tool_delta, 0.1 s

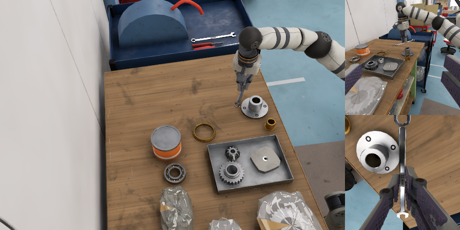R 206 895 810, 5 99 10, -92 1 38, 9. L 484 759 310, -51 12 85, 86 4 51, 120. Camera 1840, -5 79 61, 100 6 0

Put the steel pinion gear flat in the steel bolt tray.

R492518501497499480491 L500500500
